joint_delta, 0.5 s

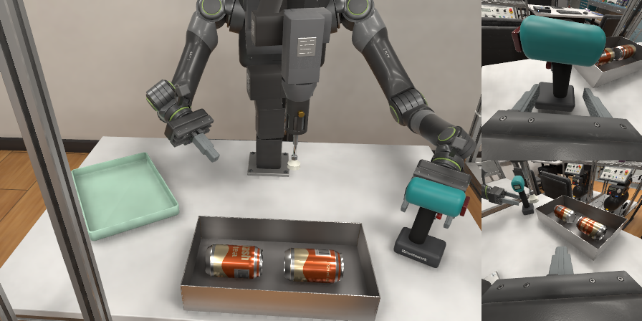R joints 33 20 94 59 -73 -33, 663 -159 157, 57 67 -47, 77 -64 0, 0. L joints 35 29 64 70 -49 -45, 754 320 82, 78 -47 -42, -49 -87 5, 80. Torso joints 666. Camera 1482 -18 657, -85 -8 -53, -8 100 -1

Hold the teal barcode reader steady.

R499500503500500501501 L575452348514540405500
